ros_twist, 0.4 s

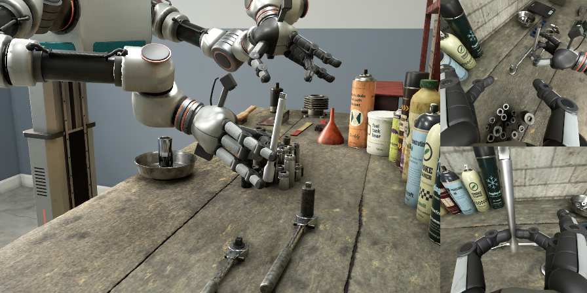R 713 -432 144, 94 2 -33, 3 -100 2, 3, tips 0 -12 128, 23 80 145, 0 9 130, -23 83 143. L 680 -242 255, 41 -65 -64, -84 -54 0, 69, tips 0 44 145, 23 -100 132, 0 -43 147, -23 -103 129. Base. Camera 888 -1106 342, -36 90 -26, 93 38 0

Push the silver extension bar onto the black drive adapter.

right_twist: {linear: {x: 0.045, y: 0.053, z: 0.016}, angular: {x: 0.04, y: -0.30, z: 0.00}}
right_gripper: {position: 0.000}
right_thumb: {thumb_x: 0.000, thumb_y: 0.000, thumb_z: 0.000}
right_index: {index_x: 0.000, index_y: 0.000, index_z: 0.000}
right_middle: {middle_x: 0.000, middle_y: 0.000, middle_z: 0.000}
right_ring: {ring_x: 0.000, ring_y: 0.000, ring_z: 0.000}
left_twist: {linear: {x: 0.000, y: 0.000, z: 0.000}, angular: {x: 0.00, y: 0.00, z: 0.00}}
left_gripper: {position: 0.070}
left_thumb: {thumb_x: 0.000, thumb_y: 0.000, thumb_z: 0.000}
left_index: {index_x: 0.000, index_y: 0.000, index_z: 0.000}
left_middle: {middle_x: 0.000, middle_y: 0.000, middle_z: 0.000}
left_ring: {ring_x: 0.000, ring_y: 0.000, ring_z: 0.000}
cmd_vel: {linear: {x: 0.000, y: 0.000}, angular: {z: 0.000}}
